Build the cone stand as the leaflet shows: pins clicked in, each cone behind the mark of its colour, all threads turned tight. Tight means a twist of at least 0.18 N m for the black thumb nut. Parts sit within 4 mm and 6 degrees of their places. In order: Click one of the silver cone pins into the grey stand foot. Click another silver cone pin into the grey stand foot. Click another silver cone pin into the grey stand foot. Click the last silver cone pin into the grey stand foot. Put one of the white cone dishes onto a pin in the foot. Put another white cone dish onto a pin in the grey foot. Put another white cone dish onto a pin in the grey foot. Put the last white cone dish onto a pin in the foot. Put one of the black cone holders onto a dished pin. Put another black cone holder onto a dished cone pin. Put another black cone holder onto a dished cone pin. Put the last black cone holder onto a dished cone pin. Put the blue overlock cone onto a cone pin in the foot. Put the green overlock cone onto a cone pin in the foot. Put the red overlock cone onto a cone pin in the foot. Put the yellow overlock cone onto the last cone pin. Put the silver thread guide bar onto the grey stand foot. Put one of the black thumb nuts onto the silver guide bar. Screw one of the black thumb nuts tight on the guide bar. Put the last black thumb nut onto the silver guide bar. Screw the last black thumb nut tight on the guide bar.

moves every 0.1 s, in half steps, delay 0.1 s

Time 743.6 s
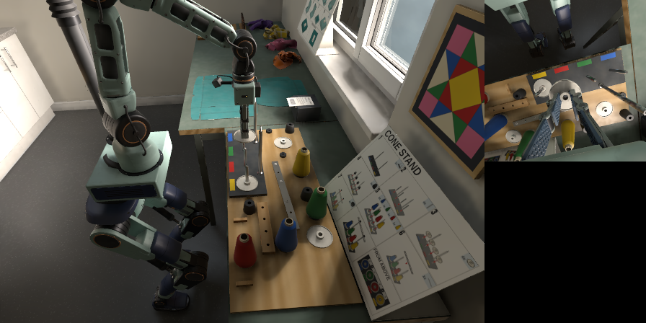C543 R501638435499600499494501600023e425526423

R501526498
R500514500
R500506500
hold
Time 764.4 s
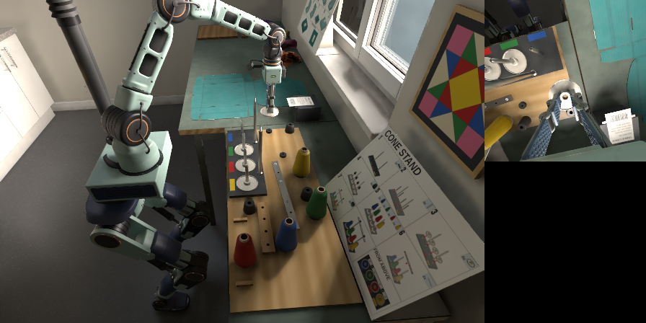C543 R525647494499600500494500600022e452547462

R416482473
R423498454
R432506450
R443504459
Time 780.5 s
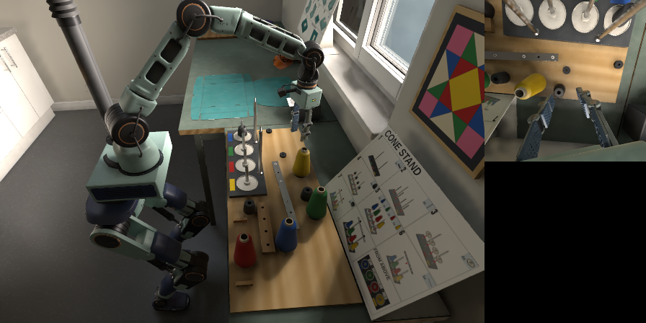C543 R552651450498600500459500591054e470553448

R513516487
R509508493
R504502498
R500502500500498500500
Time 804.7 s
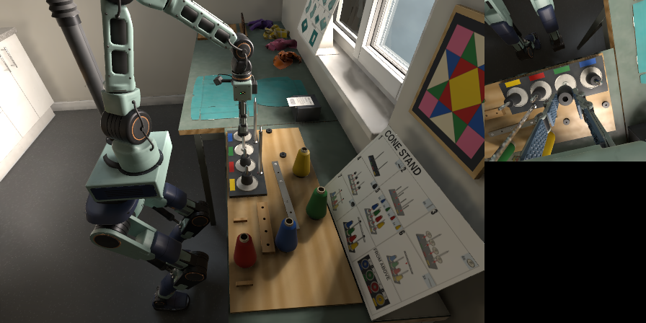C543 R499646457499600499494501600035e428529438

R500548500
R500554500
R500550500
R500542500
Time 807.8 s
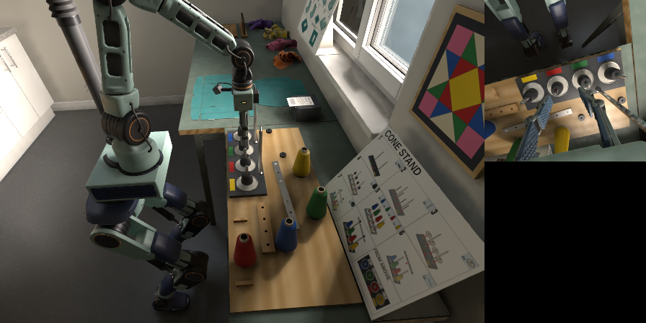C543 R500645438500600500494500600064e427527429

R508494393
R510494394
R515494394e524504507
R524496398
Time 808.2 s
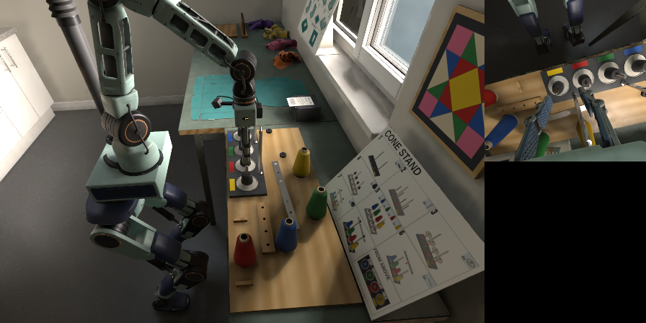C543 R502643414499600500494500600064e428527424

R531496402
R540496398
R548494405
R553496408
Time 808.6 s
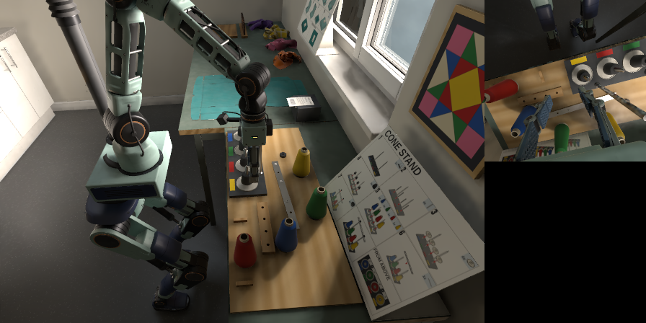C543 R508642392499600500494500600064e440530428

R553496408
R553496408e578540479
R551494412e572540473
R544496424e559536468
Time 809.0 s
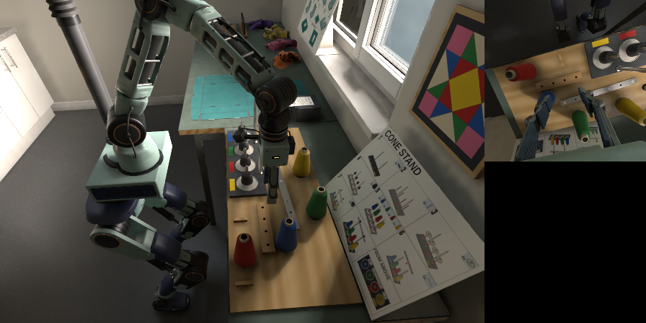C543 R519641371499600500494500600064e458538425

R537496434e546532467
R528496449e534526471
R521498466e524516479
R512498479
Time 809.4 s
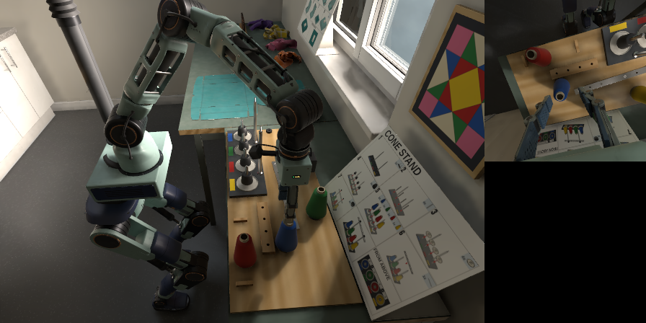C543 R527640357499600500494500600064e469545417

R508500486
hold
R501500498500500500500
hold
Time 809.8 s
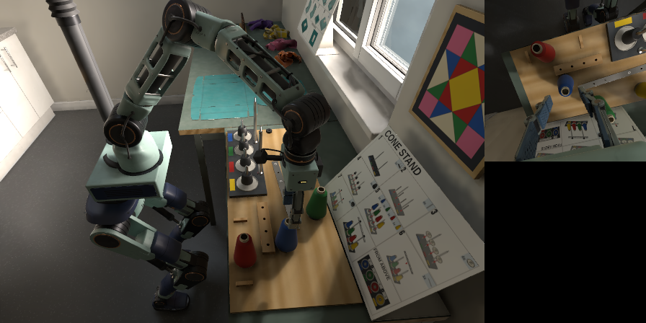C543 R529640353499600500494500600064e471547415

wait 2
R500518500
R498538499
R498552499
R500550500
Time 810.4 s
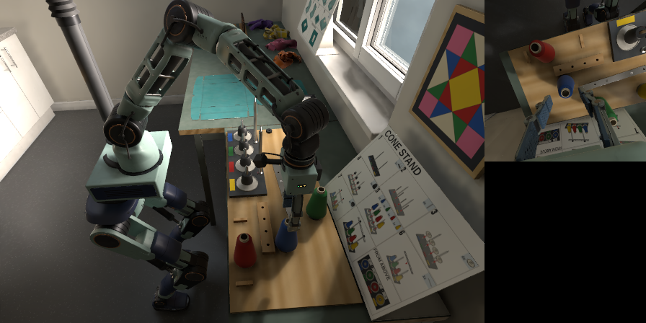C543 R529644353499600500494500600064e473548415

R499540502
R500530500
R500518500
R500512500
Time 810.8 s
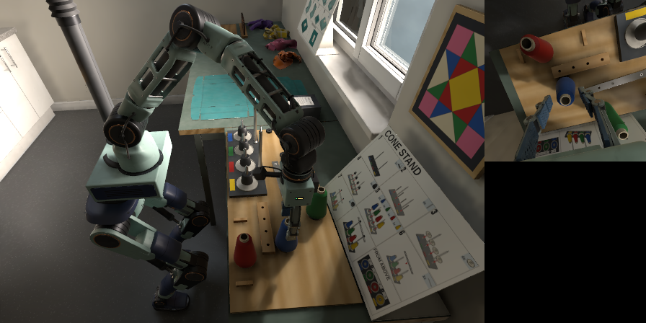C543 R529653353499600500494500600064e475550414

hold
hold
R500500500502500501469
hold
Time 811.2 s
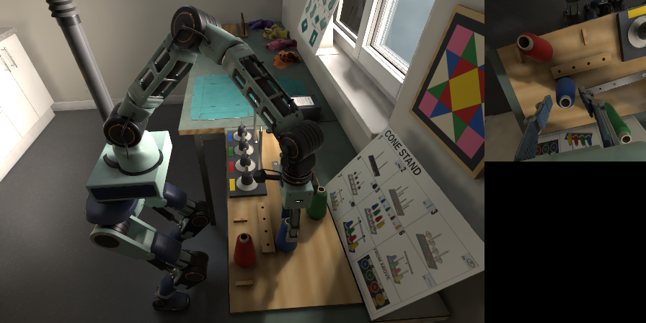C543 R529655353499600500494500600064e476551414

hold
hold
hold
hold
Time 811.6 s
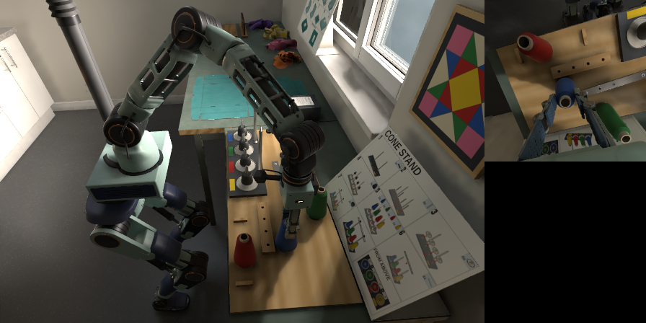C543 R529655353499600500494499600041e476551414

hold
hold
R500500500500500500490
hold
hold
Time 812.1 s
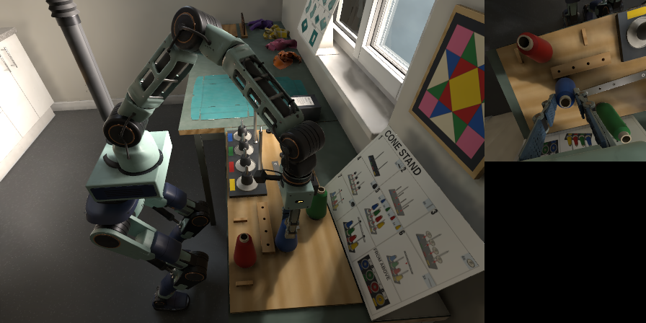C543 R529655353499600500494499600041e476551414

hold
hold
Re504506512
Re514514523
R500500500e519520530
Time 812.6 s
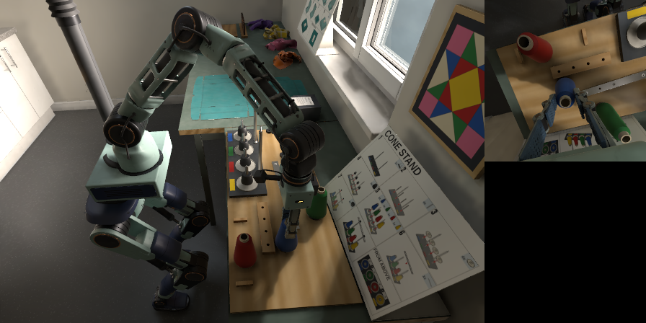C543 R529655353499600501494499600041e476552415

Re521524531
R500496500e519524530
R498480503e504508524
R493460512e486486520
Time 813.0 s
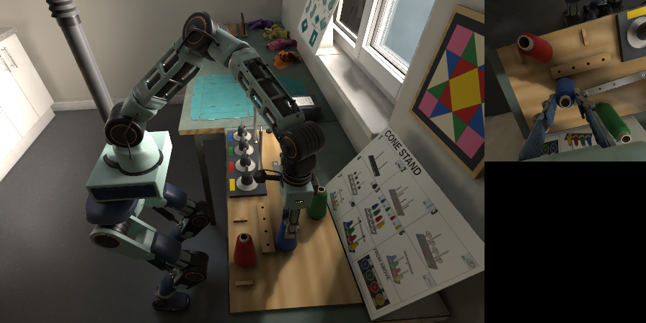C543 R529654353499600501494499600041e481557421

R479452539e463464534
R464454564e444452550
R456456581500500500500e431448557
R453456586e423450554
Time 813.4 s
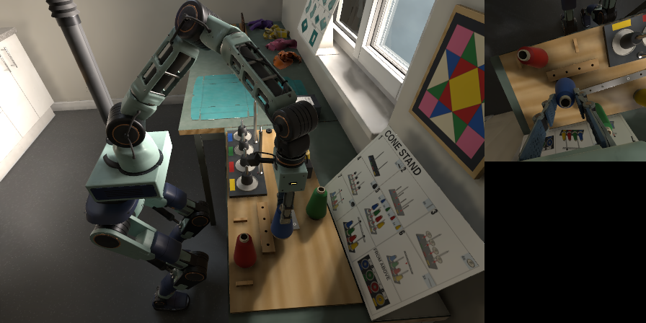C543 R525645361499600500494500600041e474550428

R454458584e420454548
R454458584e415456540
R453456586e408458533
R453456586e404464524
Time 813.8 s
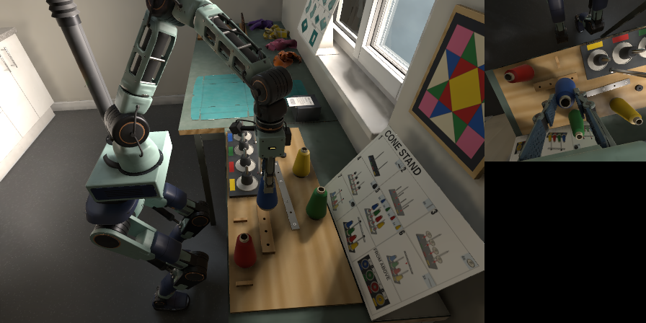C543 R515636380500600500494500600041e455539439

R455458578e409470515
R457460575e415478514
R459460576e421486523
R458460577e430498539
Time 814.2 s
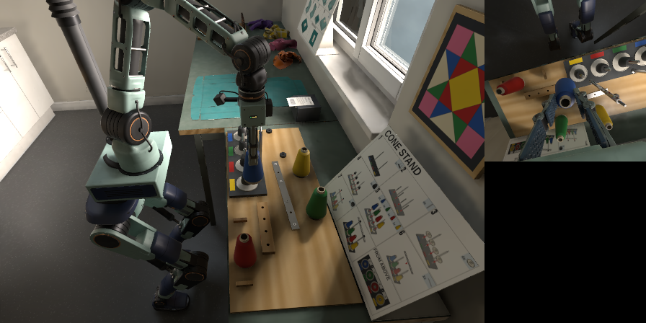C543 R505627398500600500494500600041e434532444

R457460579e435510557
R456458581
R455456583
R454456584
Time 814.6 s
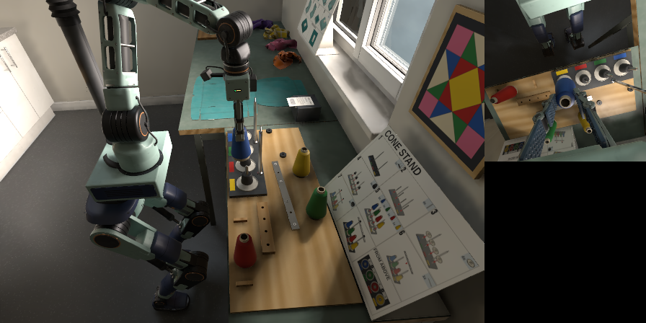C543 R496618415499600500494500600041e419534455

R456458588
R461464591
R472476597
R489494600
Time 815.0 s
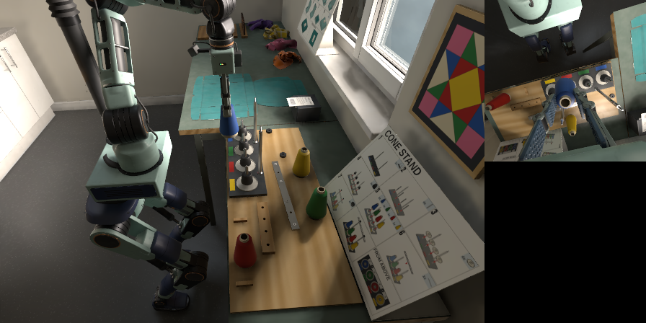C543 R486610434499600500494500600041e405541468

R508516598
R525534594
R534544591
R537546585
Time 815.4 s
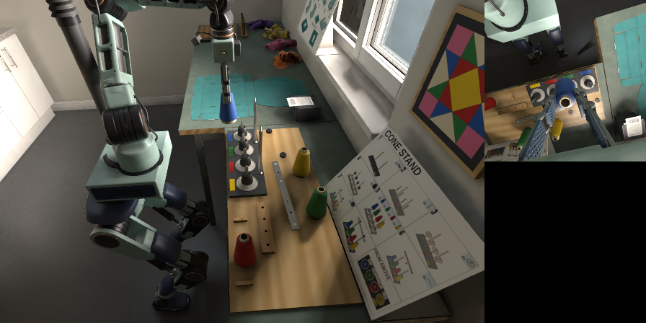C543 R487612456498600500494500600041e402547475

R536544580
R530538570e519528530
R524532557
R519524542
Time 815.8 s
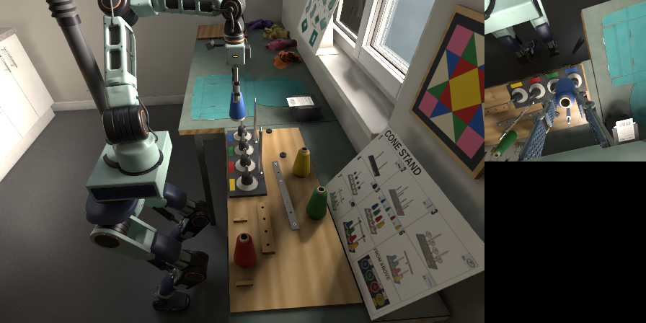C543 R495622473498600500494500600041e408552481

R516514528501500498500
R509508517
R504504509
hold
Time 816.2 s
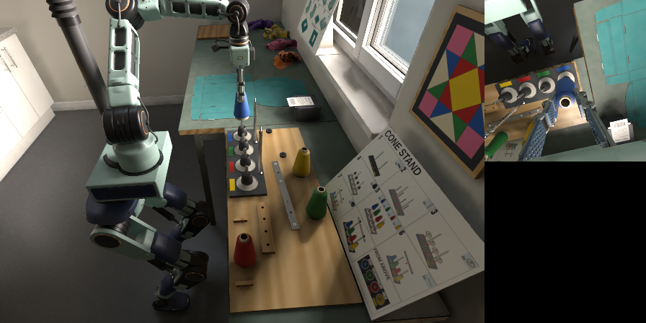C543 R498626480499600500494500600041e410555484

hold
R500500500
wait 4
R498518499
R497538498501500503500
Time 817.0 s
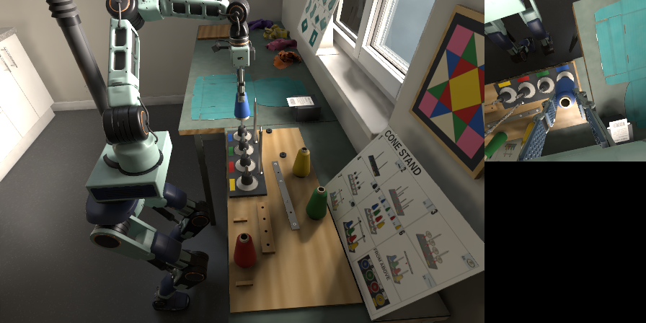C543 R498626480499600500494500600041e410555484

R498554499e505516515
R500560500e505520519
R499560502e504518516
R500550500e502516513
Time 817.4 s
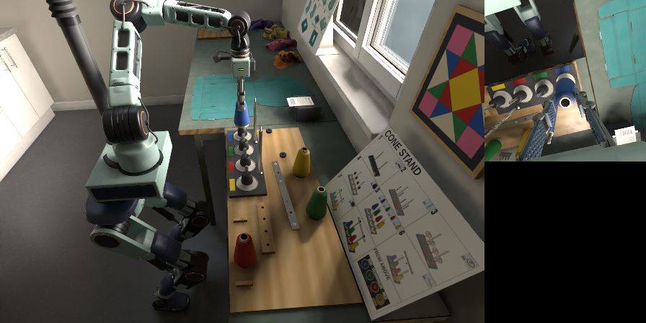C543 R498637480497600501494499600041e412558487

R500538500
R500530500
R500524500
R498524499
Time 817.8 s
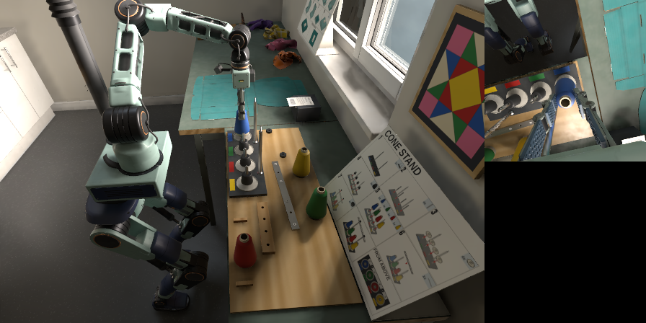C543 R498646480498600500494499600041e413561489

R500518500
R502512501
hold
hold
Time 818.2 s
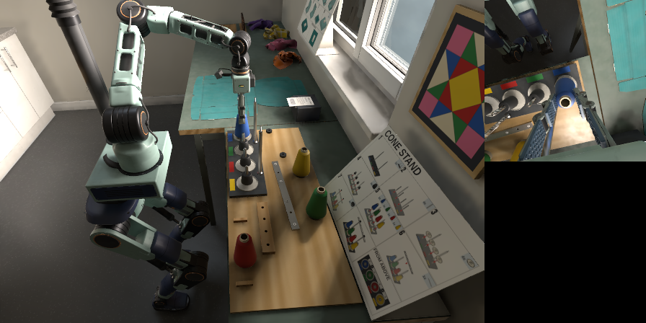C543 R498651480498600501494499600041e413562490

R498500499500500500520
hold
R500500500
hold
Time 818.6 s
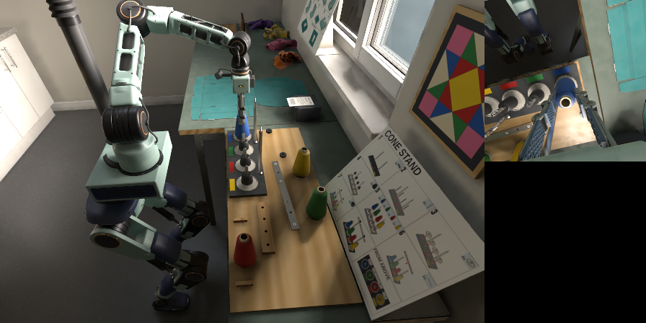C543 R497651480498600500494499600049e413562490

hold
hold
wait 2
R500476500
R500450500e490486489
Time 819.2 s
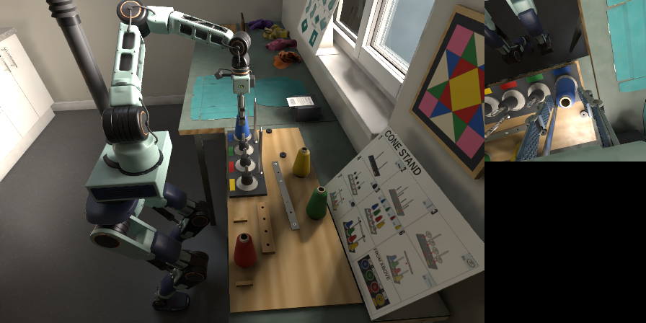C543 R497650480498600500494500600061e413562490

R500424500e489480484
R499410502e489474479
R500400500e492470474
R501398498e498470473
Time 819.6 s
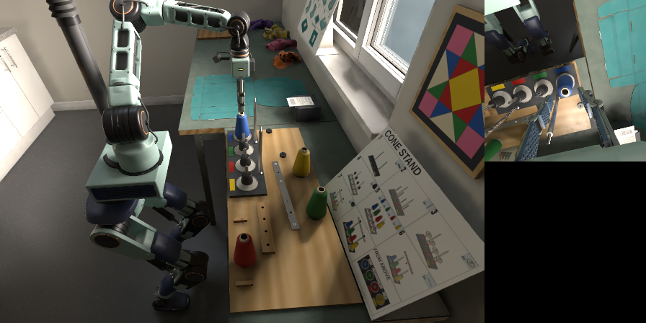C543 R497633480498600500494499600061e411557486

R506398490e507472474
R515408474500500500503e520472475
R534442448e536476475
R547478426e552480475
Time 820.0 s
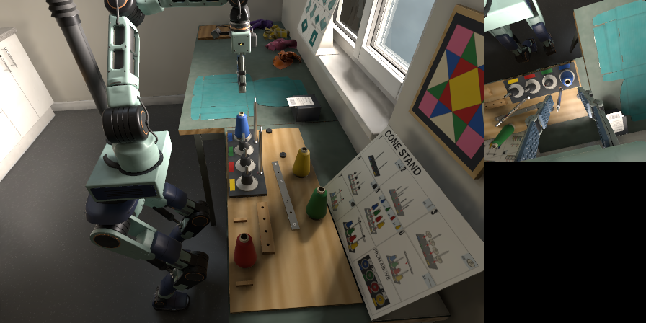C543 R500612476499600500494499600063e412551481

R552508414e559486479
R553524413e561492483
R553530413e563496484
R553530413e565498481
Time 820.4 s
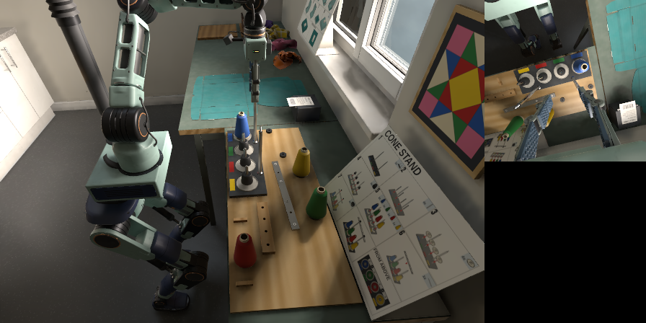C543 R511614457498600501494499600064e424548476

R552528414e566502479
R551528416e567506477
R552528414e569508474
R553528413e571510471
